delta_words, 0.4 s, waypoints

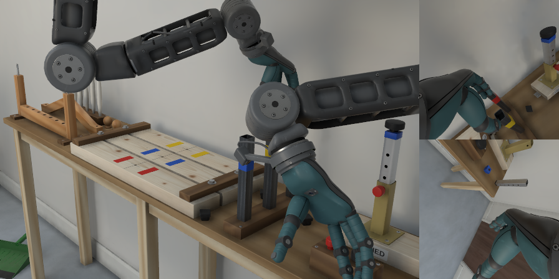R 147 368 552, -17 64 -75, 90 41 15, 96, tips 15 -12 123, 21 106 124, 4 106 125, -13 107 122. L 156 280 1053, 0 100 -1, -81 0 -59, 54, tips 15 -12 124, 23 -81 125, 6 -81 126, -10 -40 66. Base. Camera 565, 0 33 94, 100 -1 0

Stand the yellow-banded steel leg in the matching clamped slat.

R left 1 away 1 tipaway 0 L right 0 tipaway 0 open 1t500500500i500500500m500500500r500500500 B491483549
